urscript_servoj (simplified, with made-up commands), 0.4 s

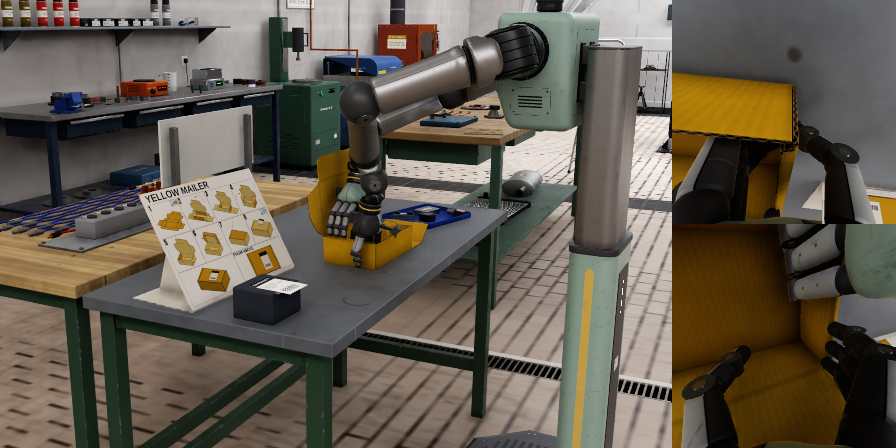R joints 68 6 -95 58 -54 -2 47, 571 72 72, 3 35 -93, -2 93 35, 87, tips 0 -49 145, 23 56 145, 0 56 145, -23 52 146. L joints 72 29 -115 92 -48 -25 60, 492 130 21, 18 -5 -98, -1 100 -5, 3, tips 0 14 143, 23 -7 143, 0 -7 146, -23 -7 145. Torso joints 877. Base. Camera -503 2035 661, 48 -85 -24, -87 -49 0
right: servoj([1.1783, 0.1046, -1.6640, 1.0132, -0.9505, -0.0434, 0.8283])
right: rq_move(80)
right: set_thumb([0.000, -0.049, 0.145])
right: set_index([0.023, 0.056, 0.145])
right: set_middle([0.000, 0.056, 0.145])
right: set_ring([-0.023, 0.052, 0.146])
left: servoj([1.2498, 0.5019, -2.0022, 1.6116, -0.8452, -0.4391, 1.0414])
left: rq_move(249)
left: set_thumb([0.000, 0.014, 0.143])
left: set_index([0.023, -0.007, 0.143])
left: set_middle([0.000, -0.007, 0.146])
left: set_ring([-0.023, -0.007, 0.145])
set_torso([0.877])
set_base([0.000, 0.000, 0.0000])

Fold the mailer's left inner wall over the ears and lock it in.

right: servoj([1.1737, 0.0412, -1.7007, 0.9297, -0.9787, -0.0667, 0.8394])
right: rq_move(114)
right: set_index([0.023, 0.034, 0.147])
right: set_middle([0.000, 0.036, 0.147])
right: set_ring([-0.023, 0.042, 0.147])
left: servoj([1.2506, 0.5006, -2.0034, 1.6131, -0.8463, -0.4439, 1.0424])
left: rq_move(255)
left: set_thumb([0.000, 0.015, 0.143])
left: set_index([0.023, -0.007, 0.144])
left: set_middle([0.000, -0.008, 0.146])
left: set_ring([-0.023, -0.008, 0.145])
set_torso([0.876])
set_base([0.000, 0.000, 0.0003])
